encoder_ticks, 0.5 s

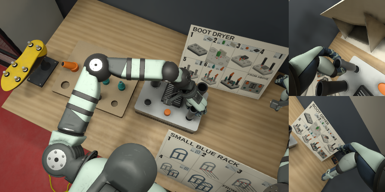R joints 162 16 -11 89 -8 -36 -25, 564 -319 373, 0 0 -100, 98 22 0, 81, tips 13 -10 103, 18 89 104, 3 90 105, -11 90 102. L joints 105 12 83 87 48 -24 -98, 453 -97 199, 1 0 -100, 11 99 0, 29, tips 13 -17 104, 20 -58 106, 6 -59 106, -9 -37 47. Torso joints 713. Base. Camera 106 -39 1124, 32 15 -94, 44 -90 1
3889,2232,1928,3064,1954,1634,1768,81,13,-10,103,18,89,104,3,90,105,-11,90,102,3241,2180,2988,3036,2597,1773,930,29,13,-17,104,20,-58,106,6,-59,106,-9,-37,47,713,0,0,2048

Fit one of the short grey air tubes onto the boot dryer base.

3889,2233,1928,3064,1954,1634,1768,81,13,-10,103,18,89,104,3,90,105,-11,90,102,3225,2165,2972,3019,2580,1777,912,14,14,-31,101,19,-51,103,5,-52,103,-9,-36,47,713,0,0,2048
